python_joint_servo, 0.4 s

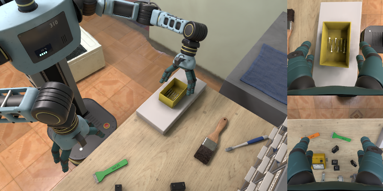R joints 116 33 -102 72 -71 99 128, 547 -200 199, 0 0 -100, 0 100 0, 112, tips 19 -66 131, 19 66 131, -19 66 131, -19 -66 131. L joints 64 46 -45 75 92 -89 25, 582 242 89, 14 -52 -84, -99 -8 -11, 109, tips 19 63 132, 19 -63 132, -19 -63 132, -19 63 132. Torso joints 674. Camera 836 -258 771, -38 44 -81, 75 66 0
right.servo_j([2.019, 0.583, -1.774, 1.258, -1.233, 1.732, 2.236])
right.gripper.move(0.112)
right.move_thumb(0.019, -0.066, 0.131)
right.move_index(0.019, 0.066, 0.131)
right.move_middle(-0.019, 0.066, 0.131)
right.move_ring(-0.019, -0.066, 0.131)
left.servo_j([1.114, 0.807, -0.782, 1.309, 1.609, -1.561, 0.429])
left.gripper.move(0.109)
left.move_thumb(0.019, 0.063, 0.132)
left.move_index(0.019, -0.063, 0.132)
left.move_middle(-0.019, -0.063, 0.132)
left.move_ring(-0.019, 0.063, 0.132)
torso.move(0.674)

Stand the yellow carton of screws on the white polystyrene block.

left.servo_j([1.252, 0.792, -0.752, 1.410, 1.648, -1.690, 0.618])
left.gripper.move(0.112)
left.move_thumb(0.019, 0.066, 0.131)
left.move_index(0.019, -0.066, 0.131)
left.move_middle(-0.019, -0.066, 0.131)
left.move_ring(-0.019, 0.066, 0.131)
